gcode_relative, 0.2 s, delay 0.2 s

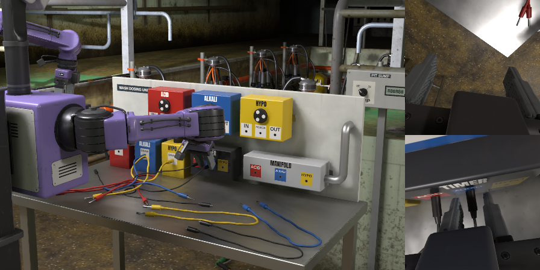R 645 -230 81, 57 0 -82, 0 -100 0, 30. L 441 232 282, -6 13 -99, -91 -42 0, 94. Base. Camera -999 -1212 610, 83 51 -22, 52 -85 0

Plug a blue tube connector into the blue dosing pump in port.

T1 G91 G1 X-17.6 Y1.3 Z17.3 A0.0 B0.9 C-3.4 S30.3
